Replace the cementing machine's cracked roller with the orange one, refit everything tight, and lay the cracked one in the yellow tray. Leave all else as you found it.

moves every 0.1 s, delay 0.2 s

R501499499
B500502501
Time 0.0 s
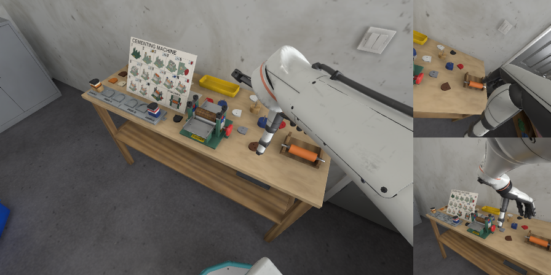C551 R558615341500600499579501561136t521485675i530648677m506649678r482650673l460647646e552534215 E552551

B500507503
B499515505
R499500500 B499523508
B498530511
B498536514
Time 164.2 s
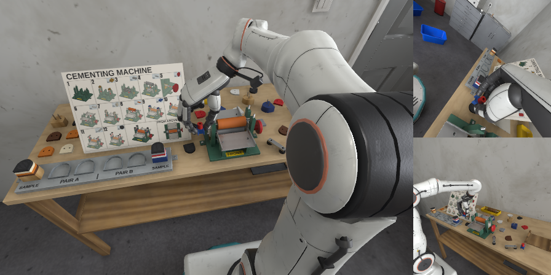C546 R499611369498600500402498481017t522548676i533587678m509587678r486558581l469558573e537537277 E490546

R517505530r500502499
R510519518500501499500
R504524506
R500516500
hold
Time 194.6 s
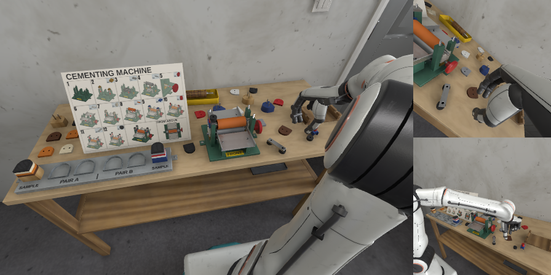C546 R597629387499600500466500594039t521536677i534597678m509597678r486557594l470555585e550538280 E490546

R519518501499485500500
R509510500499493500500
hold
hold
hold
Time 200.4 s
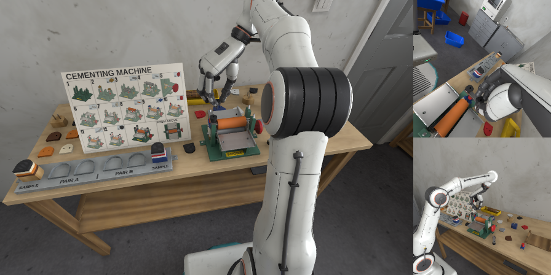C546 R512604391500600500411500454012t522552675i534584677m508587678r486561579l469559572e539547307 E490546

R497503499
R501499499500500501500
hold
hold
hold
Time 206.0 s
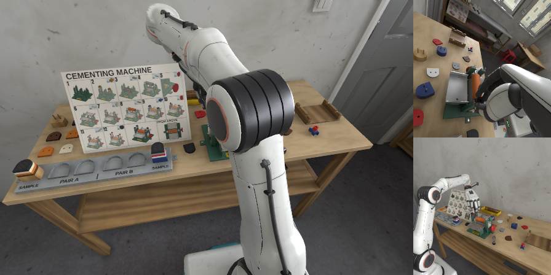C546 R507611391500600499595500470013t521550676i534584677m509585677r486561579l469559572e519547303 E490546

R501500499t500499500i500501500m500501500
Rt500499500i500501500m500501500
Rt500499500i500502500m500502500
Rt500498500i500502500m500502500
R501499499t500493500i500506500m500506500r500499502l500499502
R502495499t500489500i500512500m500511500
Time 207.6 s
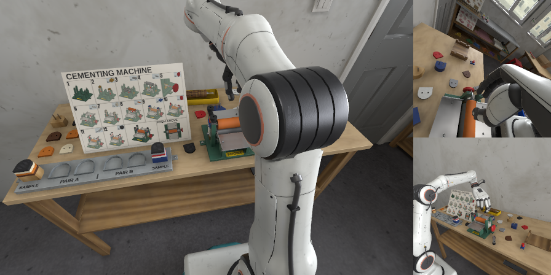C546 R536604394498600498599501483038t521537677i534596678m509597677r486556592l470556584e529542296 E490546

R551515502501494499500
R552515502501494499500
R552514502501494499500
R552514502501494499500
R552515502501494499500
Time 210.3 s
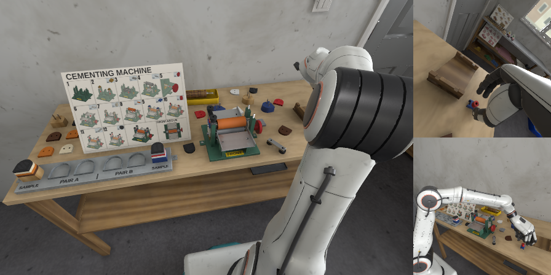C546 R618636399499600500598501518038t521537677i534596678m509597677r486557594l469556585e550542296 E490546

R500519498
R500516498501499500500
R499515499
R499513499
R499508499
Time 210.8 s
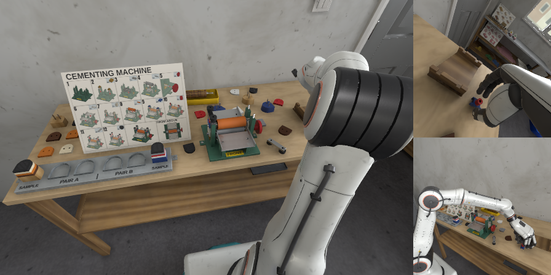C546 R618643399499600500598501520038t521537677i534596678m509597677r486557594l469556585e550543297 E490546

hold
hold
R500499500t500502500i500496500m500498501
Rt500505500i500494500m500496501
Ri500494500m500495500
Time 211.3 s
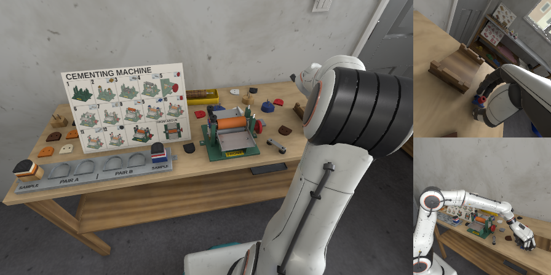C546 R618647399499600500598501520038t521537676i534596678m509597677r486557594l469556585e551543298 E490546

Rt500504500i500494500m500494500
Rt500504500i500494500m500494500
Rt500504500i500494500m500495500
Rt500504500i500494500m500494500
Rt500499500i500498500m500494500
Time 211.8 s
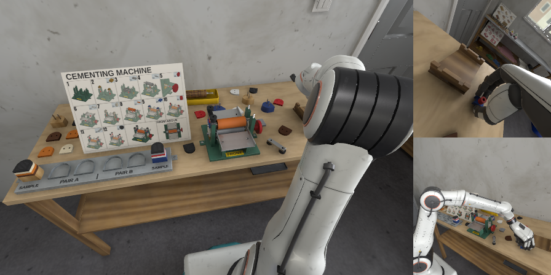C546 R618647399499600500598501520022t521543677i534586678m509588678r486557594l469556585e551543298 E490546

Rt500502499i499497499m500499499
Rt501508498i499496498m500499498r500501498l501500498
Rt501514497i499495498m500498498r500500496l501501496
Rt501514497i499494498m500495498r500500496
R499496499i499493498r500500496l501501496
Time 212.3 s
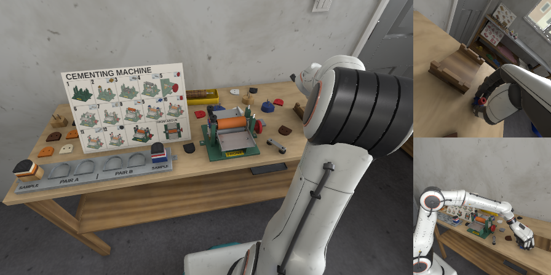C546 R618647399499600500598501520019t521544676i534583678m509586678r486557593l470556584e551543298 E490546

R493484498m500494498r500500496l501501497
R485472498r500500496l501501497
R472468496r500501496l500501497
R461470495r500501496l500500497
R455473495r499501496l500501497
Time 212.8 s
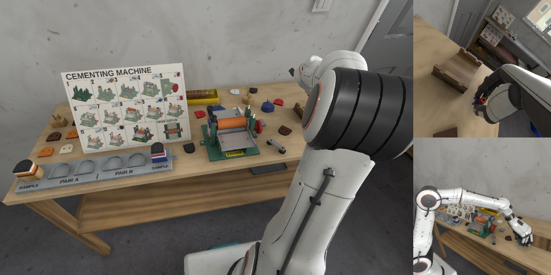C546 R614639398499600501598501520018t521545677i534583678m509586678r486557586l470558578e549542295 E490546

R454475495
R453476495r499501497l500501497
R454476495499501501500
R453476495r500502498
R453476495
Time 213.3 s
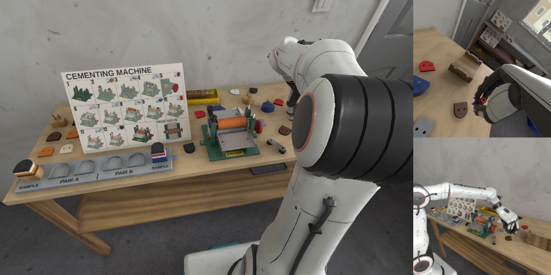C546 R590625396500600501598500519018t521545677i534583678m509586678r486558581l469559573e541538285 E490546

R453477495499500502500
R453476495r499502499
R454476495
R454478495
R454485495
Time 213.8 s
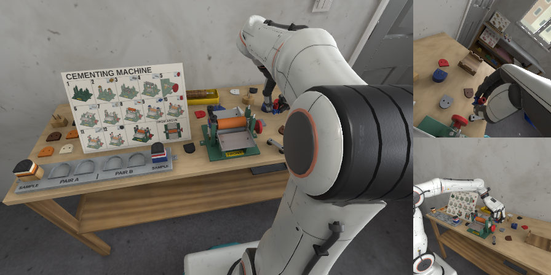C546 R565612394500600501598500518018t521545677i534583678m509586678r486561579l469559572e537537279 E490546

R458495495
R473509497
R488519499
R497516500
R499506499
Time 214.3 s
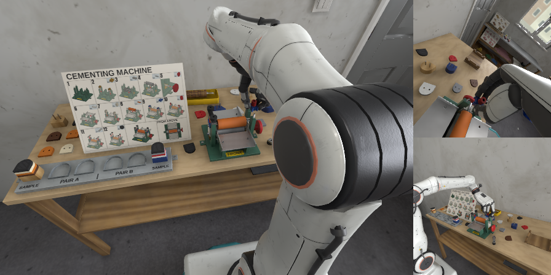C546 R546610391500600501598500518018t521545677i534583678m509586678r485561579l469559572e535537278 E490546

hold
hold
hold
hold
R503501501500507501500
R504504502500512502500
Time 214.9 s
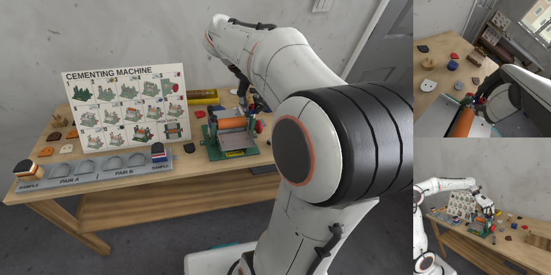C546 R545613391499600500598501519018t521545677i534583678m509586678r485561579l469559572e535537279 E490546

R503507501500509502500
R502508500
R500509499
R499511499t502513497
hold
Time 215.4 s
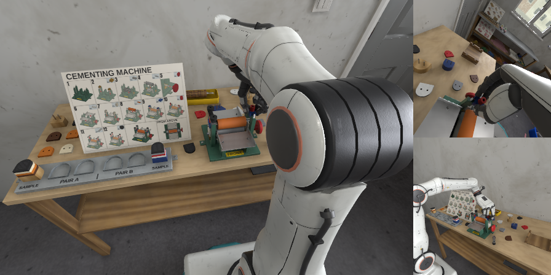C546 R546615392497600500600503507018t521545677i534583678m509586678r485561579l469559572e534538283 E490546

R500502499
hold
hold
R498499499t501506498i499497499m500497499
R496499499t499500500i500499500m500499500l500500501
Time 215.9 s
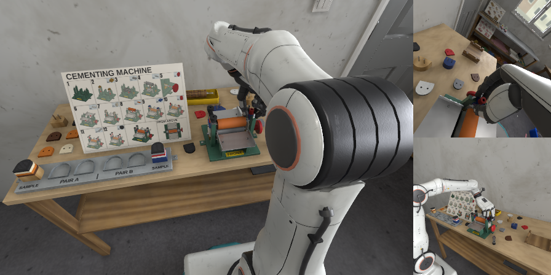C546 R546619392497600500600503507018t521545677i534583678m509586678r485561579l469559572e534538283 E490546

R494500499t500499500i500501500m500501500l500500501
R494500499500499501500t500498500i500501499m500501499l501500500
R496501499499494504500t500497500i500500499m500500499l501500500
R499503498498489508500t500496500i499500499m500500499
R501503498498491511500t500493500i499506499m499504499r500498505l501498503
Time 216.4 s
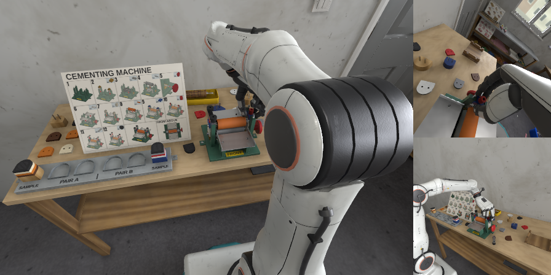C546 R544618392497600501600503507023t521545677i535588679m510591679r485561579l468559573e534538283 E490546

R502503499498496512500t501496500i498506499l500498504
R503503500498499513500i499504499r501497510l501497508
R504502501498500512500r500499506l501499505
R504502500498500512500i500499500r500500505
R504503500498500512500i500498500m500499500r500500503l501500502
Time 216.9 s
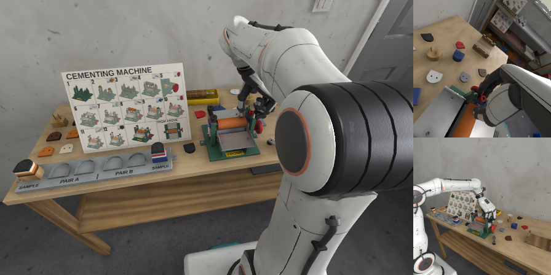C546 R544620391479598495596522518036t521538677i533596678m509596678r486558585l469557577e536537281 E490546

R505503500499500512500t500501500r500500503l500500502
R505502500499501511500m500498500r500500503l500500502
R506501500499501508500r500499502l500500502
R508501499499500505500i501499500r500499502
R508502494499500503500l501500502
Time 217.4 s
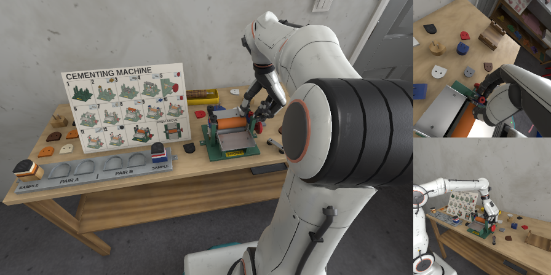C546 R545621392458590492589543516034t522539677i533594678m509595678r486558592l469556582e538538283 E490546

R507503490500500503500
R502502492500500502500
R498500495i499500500l500499500
R496499498500500500500
R498498500
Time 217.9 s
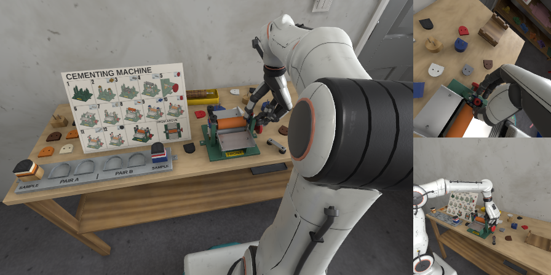C546 R548623389451587491585550515033t522539677i534594678m509594678r486557594l470556585e539538282 E490546

R500495506500500497500
R500491510501500494500
R499487508502500492500
R497483502502500491500
R495477498502500489500
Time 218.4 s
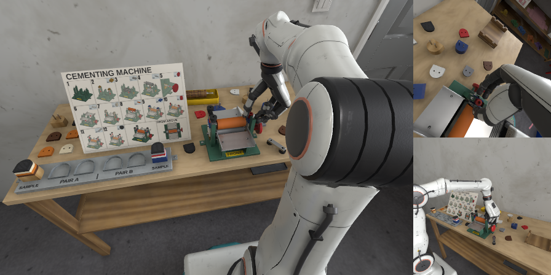C546 R547621391455589492588546516033t522539677i533594678m509594678r486557594l469555585e539538283 E490546

R496473497502499488500
R507475493502493489500
R521481487502487491500
R534494479504480490500
R541509474505476488500
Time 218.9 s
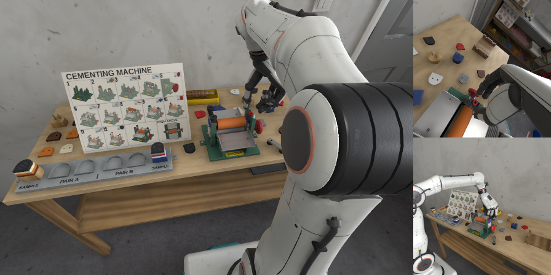C546 R548609391474596494594527521033t522539677i533594678m509594678r486557594l469555585e537537279 E490546

R539523474506476489500
R534534477506480490500
R525543483505486493500
R515548489504491495500
R507544495
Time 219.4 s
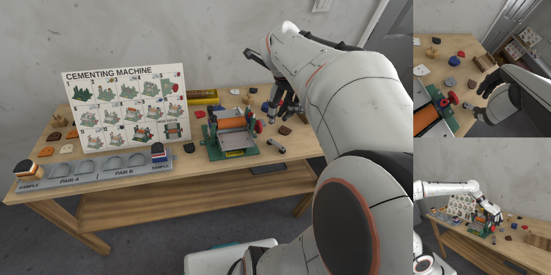C546 R568617380494600496581507558033t522539677i533594678m509594678r486557594l469555585e536536257 E490546

R502534498
R500520499
hold
R500500500501500500500
hold
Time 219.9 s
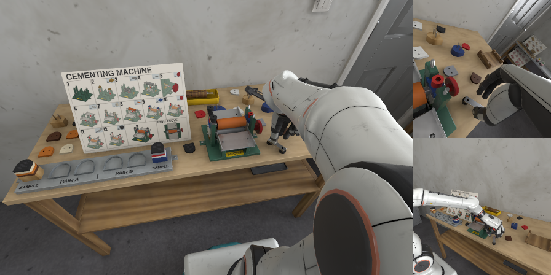C546 R572636377499600499576502565033t522539677i533594678m509594678r486557594l469555585e536536256 E490546

hold
hold
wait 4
R501509500t500498500i500502500m500503500
R501518500500499500500
R501522499t500498500
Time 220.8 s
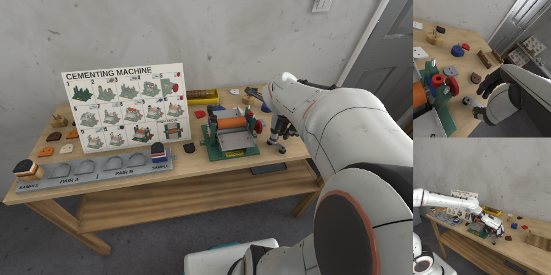C546 R572637377499600500576501565033t522539677i533594678m509594678r486557594l469555585e536536256 E490546

R500518499
R500510500
hold
hold
hold
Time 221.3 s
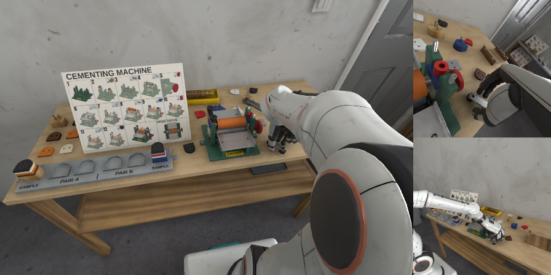C546 R573645377499600500576501565038t521537677i533596678m509596678r486557594l469555585e536536259 E490546

Rt500506500i500496500m500495500
hold
Rt500505500i500495500m500495500
Rt500504500i500495500m500495500
Rt500504500i500495500m500495500
Rt500504500i500495500m500495500
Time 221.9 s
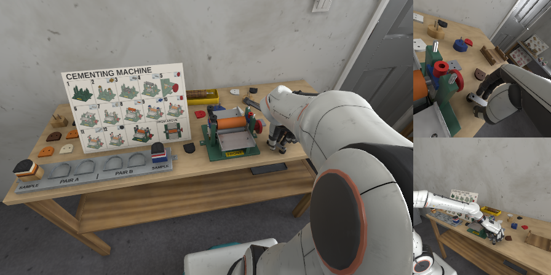C546 R573645377499600500576501565027t522543677i533591678m509591678r486557594l469555585e536536259 E490546

Rt500504500i500495500m500495500
Rt500504500i500495500m500495500
Rt500505500i500495500m500499500
Rt500504499i500499499m500499499r500500499
Rt500509497i499497498m500496498r500501496l501501497
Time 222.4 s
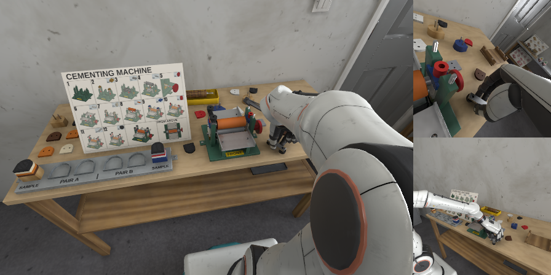C546 R573645377499600500576501565015t522547677i534584679m509584678r486557594l469555585e536536259 E490546

Rt501514495i499494497m500493497r500500496l501501496
R500493499i499493498r500500496
R500480499t501514496i499492498m500492497r500500496l501501496
R500466500r500500496
R500455500r500501496l501501497
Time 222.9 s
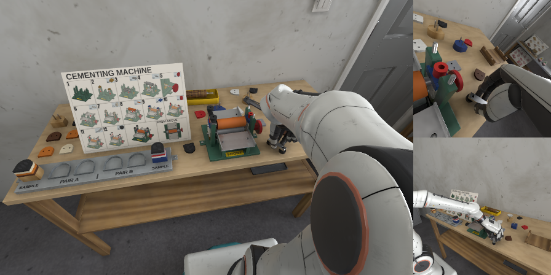C546 R573643377499600500576501565013t522549676i534584678m509584678r486557589l470556581e536536259 E490546

R497452502499502500500r500501496l500501497
R490452506499506500500
R480458511499511500500m499493497r500501496l500501497
R471464516499515500500
R466470519499518501500t502514496r499501497l500501497
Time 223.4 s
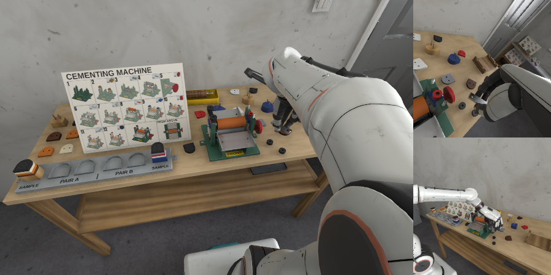C546 R570620379499600500580501560013t522549676i534583678m509584678r486558584l470558576e536537253 E490546

R464473520499520501500
R463479520499520501500r499502498
R463489520499520501500
R471502516499516501500
R485515509499508501500
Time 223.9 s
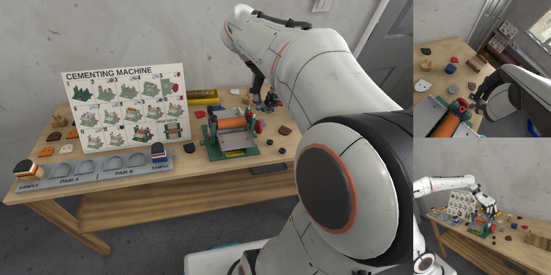C546 R552606388499600501596501529013t522549676i534583678m509583678r486560580l469559572e537536268 E490546

R495517503499503501500
hold
R500501499
hold
hold
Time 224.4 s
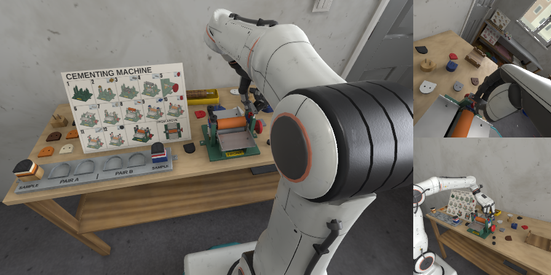C546 R545611392499600499598502517013t522549676i534583678m509583678r486560579l469559572e534537280 E490546

R502503500500499502500
R503506500499499504500
R503508499
R502508499
R501510499
